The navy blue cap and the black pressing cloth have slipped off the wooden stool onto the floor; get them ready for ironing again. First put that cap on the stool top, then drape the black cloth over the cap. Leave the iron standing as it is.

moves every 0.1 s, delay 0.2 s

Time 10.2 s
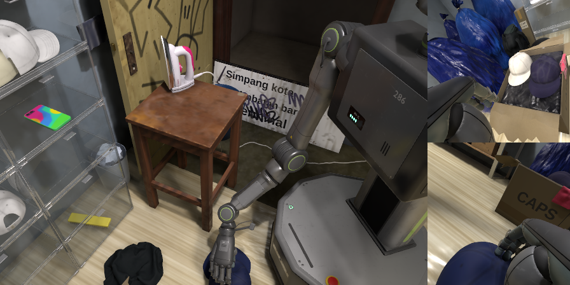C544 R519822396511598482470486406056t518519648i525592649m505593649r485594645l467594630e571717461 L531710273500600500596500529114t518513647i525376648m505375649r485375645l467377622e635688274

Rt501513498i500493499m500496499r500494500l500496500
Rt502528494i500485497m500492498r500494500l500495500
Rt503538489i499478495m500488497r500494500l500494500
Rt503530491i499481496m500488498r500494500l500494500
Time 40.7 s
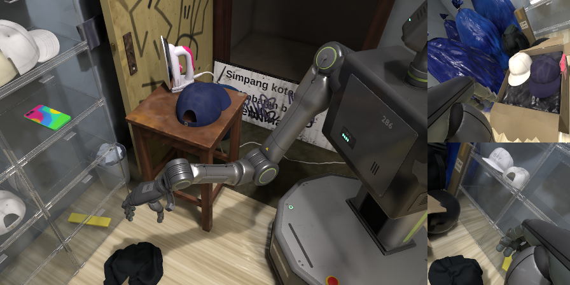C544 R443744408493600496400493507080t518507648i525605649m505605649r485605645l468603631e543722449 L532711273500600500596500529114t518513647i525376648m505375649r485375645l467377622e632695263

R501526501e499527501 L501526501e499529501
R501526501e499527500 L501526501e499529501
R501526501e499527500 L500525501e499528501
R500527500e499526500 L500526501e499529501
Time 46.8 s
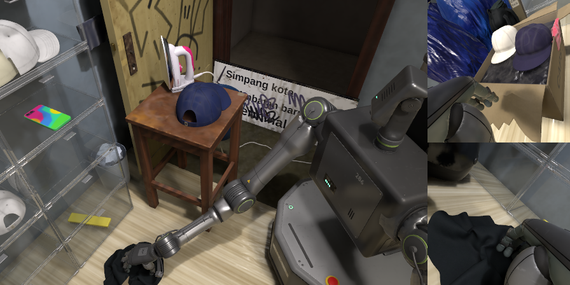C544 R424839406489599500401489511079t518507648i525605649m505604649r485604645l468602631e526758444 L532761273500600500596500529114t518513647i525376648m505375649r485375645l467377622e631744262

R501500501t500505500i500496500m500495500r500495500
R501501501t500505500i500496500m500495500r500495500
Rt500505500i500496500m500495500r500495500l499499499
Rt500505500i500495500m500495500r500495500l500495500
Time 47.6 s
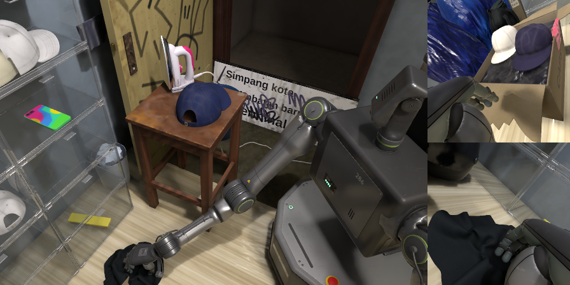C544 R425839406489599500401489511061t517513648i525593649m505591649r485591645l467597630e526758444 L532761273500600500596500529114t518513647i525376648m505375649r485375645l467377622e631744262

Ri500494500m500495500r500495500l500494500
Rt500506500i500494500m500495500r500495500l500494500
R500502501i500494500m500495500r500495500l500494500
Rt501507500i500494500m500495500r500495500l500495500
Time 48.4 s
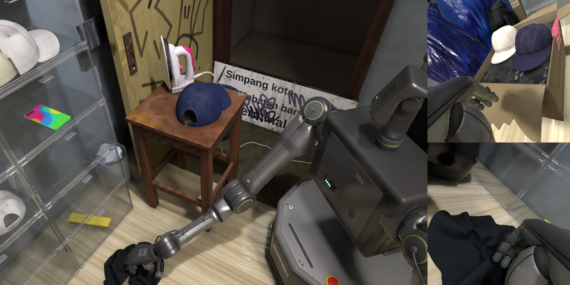C544 R425840406489599500401489511045t517516648i525579650m505578649r485579645l468583630e526758444 L532761273500600500596500529114t518513647i525376648m505375649r485375645l467377622e631744262

Rt501509500i500494500m500494500r500495500l500495500
Rt501510500i500493500m500494500r500495500l500496500
R500504503t501511500i500493500m500494500r500495500l500496500
Rt502512500i500493500m500494500r500495500l500496500
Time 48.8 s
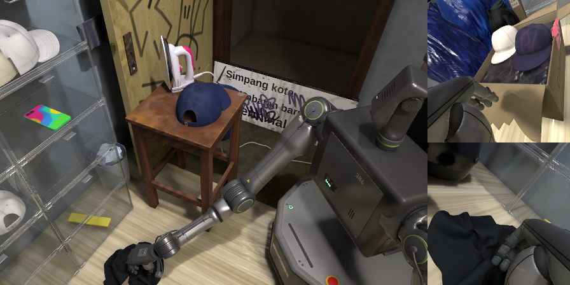C544 R425840406490599500401490511035t516518648i525571650m505571649r485571645l468576630e526758444 L532761273500600500596500529114t518513647i525376648m505375649r485375645l467377622e631744262

Rt502513499i500493499m500494499r500495500l500496500
R501505503t502514499i500493499m500494500r500495500l500496500
Rt501515499i500494499m500495500r500495500l500496500
Rt501513499m500495500r500495500l500496500
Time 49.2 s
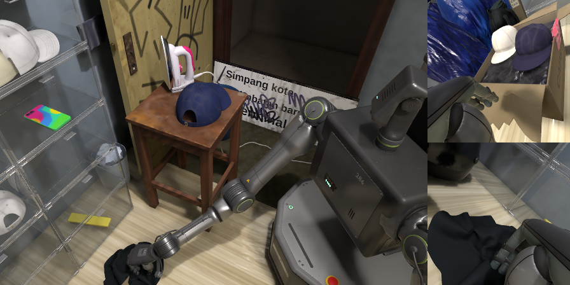C544 R424839406490599500401490511026t516520649i525563650m505564649r485566645l468571630e525757444 L532761273500600500596500529114t518513647i525376648m505375649r485375645l467377622e631744262

Rt501514499r500495500l500496500
Rt501515499r500496500l500496500
Rm500499500l500496500
Rt501514499l500495500
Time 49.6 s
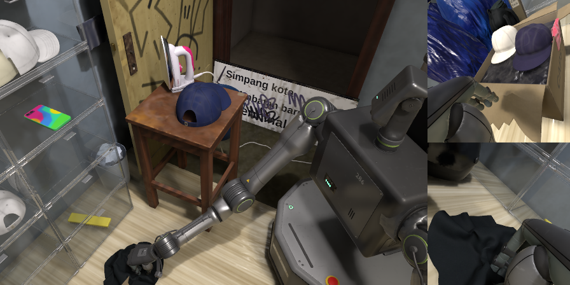C544 R424840406490599500401490511014t516526649i525557649m505558649r485560645l468567630e525757444 L532761273500600500596500529114t518513647i525376648m505375649r485375645l467377622e631744262

Rt501513499l500496500
Rt501513499
Rt501512499
Rt501512499
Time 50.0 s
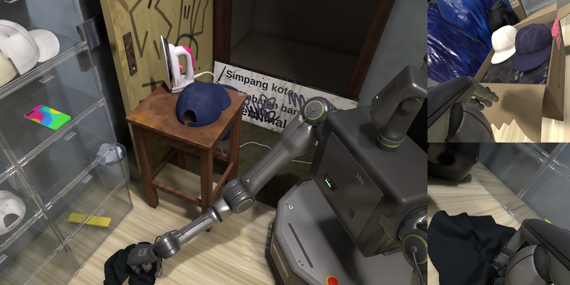C544 R424840406489599500401490511003t517536649i525557649m505557649r485557645l467561630e525757444 L532761273500600500596500529114t518513647i525376648m505375649r485375645l467377622e631744262

Rt501512499
R501501503501500501500t501512497i500498499m500498499
R502494503t503527491i499489496m501494497
R502483503t505540483i498481492m501490495
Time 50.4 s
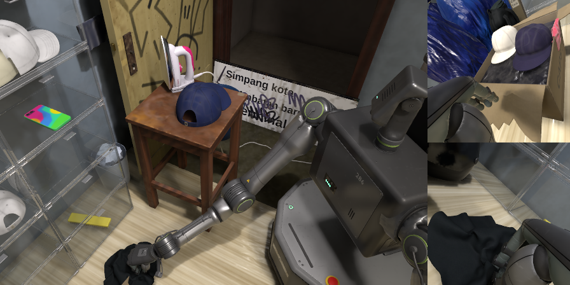C544 R424840406489599500401489511000t517541650i525559649m505558650r485557645l468560630e525757444 L532761273500600500596500529114t518513647i525376648m505375649r485375645l467377622e631744262

R502468502501501502500t506547478i497479490m501488494
R502453500
R504444500501501502500m502489494
R505438500501502502500
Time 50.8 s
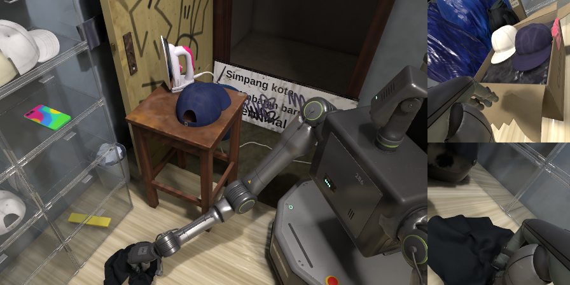C544 R425836407488599501401488511000t517542650i525557649m504558650r485557645l468560630e528761445 L531761273500600500596500529114t518513647i525376648m505375649r485375645l467377622e631744262

R506435500502503502500
R508435500502503502500i496479490
R509434500503504502500
R511435499503505502500
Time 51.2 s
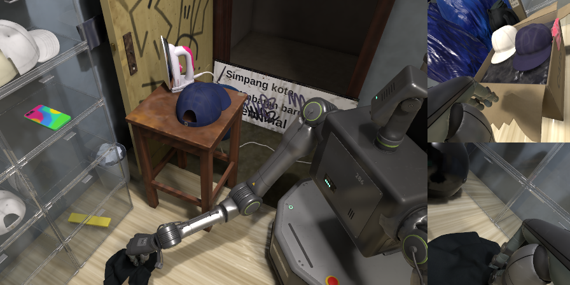C544 R426817407486599502402485513000t518544650i527558649m504555649r485557645l468560630e534766446 L532761273500600500596500529114t518513647i525376648m505375649r485375645l467377622e631744262

R513435498504506502500
R514438498504506502500
R514443498504506502500
R513451498504506502500
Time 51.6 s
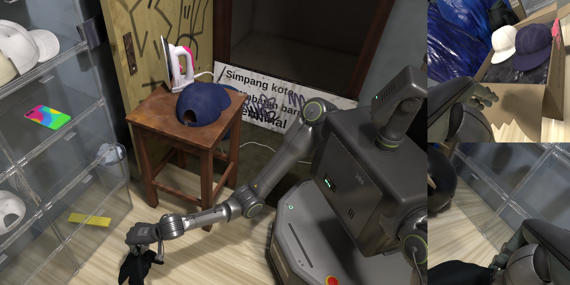C544 R429796407483598506403482518000t518544650i525558649m504556649r485557645l468560630e536766443 L532761273500600500596500529114t518513647i525376648m505375649r485375645l467377622e631744262

R511461499503505501500
R508472499503504501500
hold
R502492499
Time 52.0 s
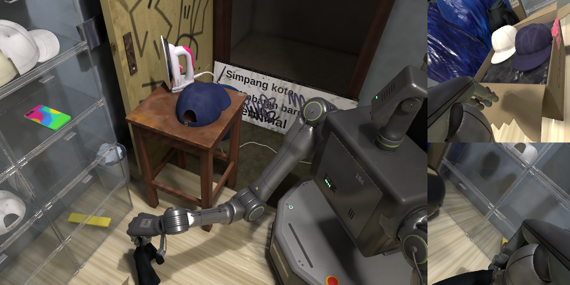C544 R433779406481598511405479523000t518544650i525558649m504556649r485557645l468560630e536764438 L532761273500600500596500529114t518513647i525376648m505375649r485375645l467377622e631744262

hold
hold
hold
hold
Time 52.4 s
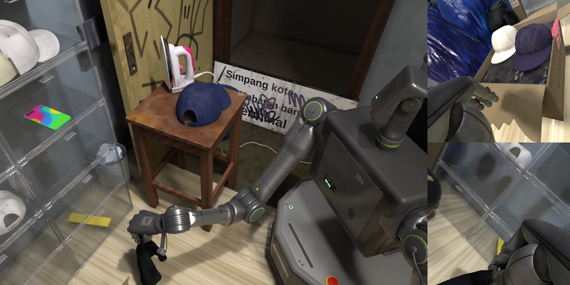C544 R434775406481597513406478525000t518544650i525558649m504556649r485557645l468560630e536763436 L532761273500600500596500529114t518513647i525376648m505375649r485375645l467377622e631744262

hold
hold
hold
hold
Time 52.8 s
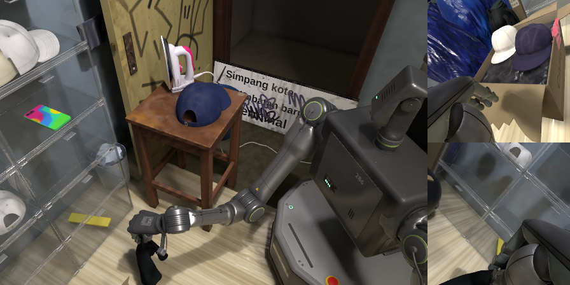C544 R434775406481597513406478525000t518544650i525558649m504556649r485557645l468560630e536763436 L532761273500600500596500529114t518513647i525376648m505375649r485375645l467377622e631744262

hold
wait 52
R500498501 L500498501
R500495501e499496501 L500495500e499498501
R500491501e499492501 L500491500e499494501
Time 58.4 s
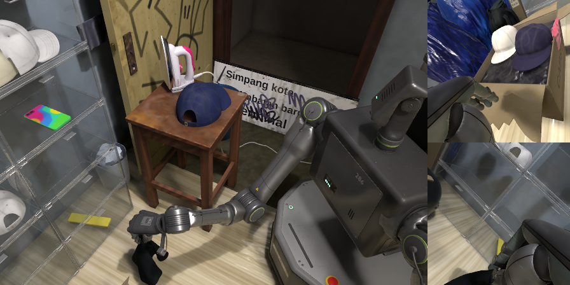C544 R434775406481597513406478525000t518545650i525559649m504555649r485557645l468560630e536763436 L532761273500600500596500529114t518513647i525376648m505375649r485375645l467377622e631744262

R500487500e500488500 L501486500e500489501
R501483500e500484500 L501483501e499486501
R501479500e500480500 L501479501e499482502
R501475501e499476500 L500475501e499478501
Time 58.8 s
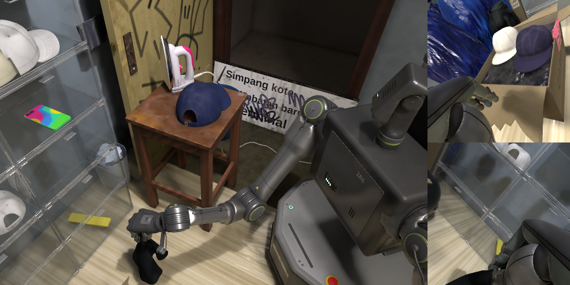C544 R434773406481597513406478525000t518545650i525559649m504555648r485557645l468560630e536761436 L532758273500600500596500529114t518513647i525376648m505375649r485375645l467377622e631742262

R500471501e499473500 L500470500e498474500
R500468501e498471500 L500467500e498471499
R500466500e497470500 L500466500e498470499
R500469500e498471500 L500468501e498472500
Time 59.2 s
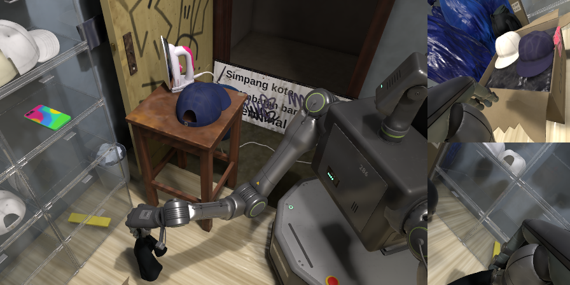C544 R434765406481597513406478525000t518545650i525559649m505555648r485557645l468560630e536754436 L532750273500600500596500529114t518513647i525376648m505375649r485375645l467377622e631735262

R500470500e499472500 L500470501e498473500
R500473501e500473501 L501473501e499475501
R501473501e500473501 L501473501e500475501
R501472501e500473501 L501472501e500475501
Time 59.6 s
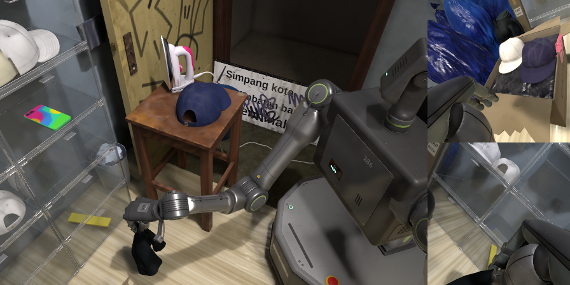C544 R434755406481597513406478525000t518545650i525559649m505555648r485557645l468560630e535744436 L531740273500600500596500529114t518513647i525376648m505375649r485375645l467377622e631725262

R501472501e499472500 L500471500e499474501
R500472500e499472500 L500471500e499474501
R500471500e499472500 L500471500e499474501
R500472500e499472500 L501472501e499475501
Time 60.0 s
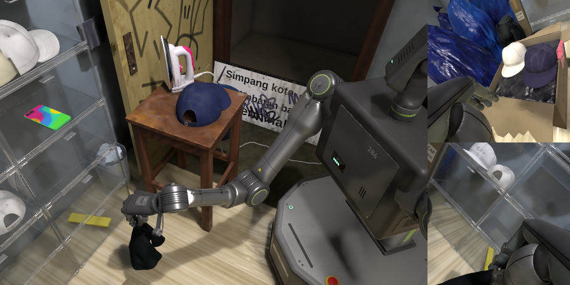C544 R434746406481597513406478525000t518545650i525559649m505555648r485557645l468560630e535735436 L532731273500600500596500529114t518513647i525376648m505375649r485375645l467377622e631716262

R501472501e499473500 L501472501e499475501
R501473501e500473500 L501472501e499476501
R501473501e500473501 L500473500e499476502
R500472500e499472500 L500471500e498474501
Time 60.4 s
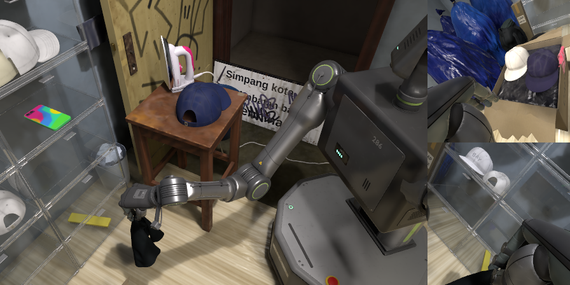C544 R434737406481597513406478525000t518545650i525559649m505555648r485557645l468560630e535726436 L532722273500600500596500529114t518513647i525376648m505375649r485375645l467377622e631707261

R500471500e499472500 L500471501e498474501
R500471500e499472500 L501471501e499474501
R501472501e499472501 L501472501e499475502
R501471501e499472501 L501471501e499474501
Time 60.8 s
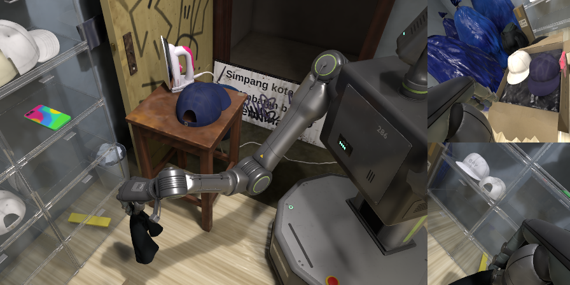C544 R434728406481597513406478525000t518545650i525559649m505555648r485557645l468560630e535718436 L531713273500600500596500529114t518513647i525376648m505375649r485375645l467377622e631698261

R501472501e499472501 L500471501e498474501
R500472501e499472500 L500471501e498475501
R500473501e499472500 L500472500e499475502
R500472501e499471500 L501471500e499474501
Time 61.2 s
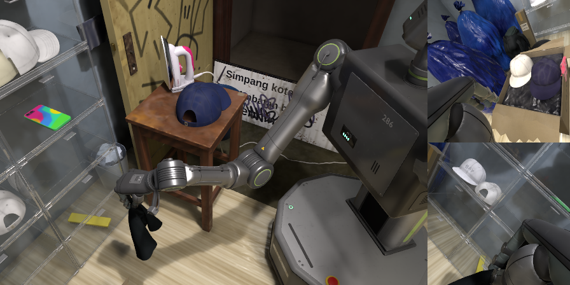C544 R434718406481597513406478525000t518545650i525559649m505555648r485557645l468560630e535707436 L532703273500600500596500529114t518513647i525376648m505375649r485375645l467377622e631687261

R501470501e499471500 L501470500e499473501
R501471501e499471500 L501471501e499474502
R501471500e499471500 L500471501e499475502
R500472500e499471500 L500472501e498475502
